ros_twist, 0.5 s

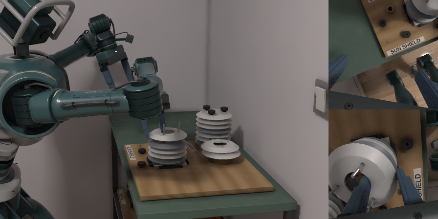R 414 -89 119, 13 -1 -99, -99 3 -13, 42. L 345 116 240, 32 -12 -94, -63 -77 -11, 110. Base. Camera 77 -1545 582, 24 94 -25, 97 -24 0

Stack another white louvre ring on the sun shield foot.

right_twist: {linear: {x: 0.000, y: 0.000, z: -0.013}, angular: {x: 0.00, y: 0.00, z: 0.00}}
right_gripper: {position: 0.057}
left_twist: {linear: {x: 0.000, y: 0.000, z: 0.000}, angular: {x: 0.00, y: 0.00, z: 0.00}}
left_gripper: {position: 0.110}
cmd_vel: {linear: {x: 0.000, y: 0.000}, angular: {z: 0.000}}
